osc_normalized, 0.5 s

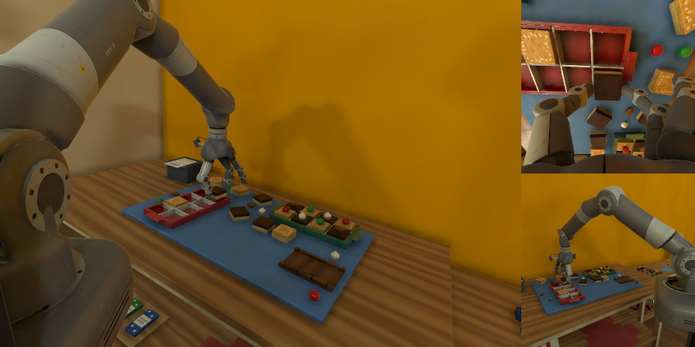R 704 -183 75, 2 -2 -100, 76 -65 3, 47, tips 0 -36 176, 30 111 167, 0 34 178, -30 111 167. Base. Camera -200 -232 437, 94 -10 -32, -8 -99 9

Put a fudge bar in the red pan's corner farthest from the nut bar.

[-0.002, 0.005, -0.036, -0.013, -0.006, 0.000, 0.58, 0.000, 0.000, 0.000, 0.000, 0.000, 0.000, 0.000, 0.000, 0.000, 0.000, 0.000, 0.000, 0.000, 0.000, 0.000]
